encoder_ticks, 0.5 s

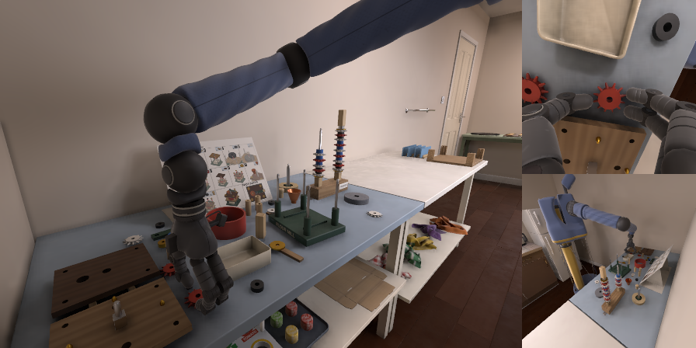R joints 64 59 -88 101 -72 -17 4, 657 -422 12, -1 0 -100, -58 82 1, 49, tips 0 -36 159, 15 35 161, -15 35 161. Torso joints 797. Base. Camera 608 9 376, -19 -95 -25, -98 20 -1
2774,2716,1043,3194,1232,1855,2092,49,0,-36,159,15,35,161,-15,35,161,797,0,0,2048

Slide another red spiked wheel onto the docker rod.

2768,2714,1041,3187,1239,1853,2080,48,0,-34,159,15,33,160,-15,33,161,797,0,0,2048
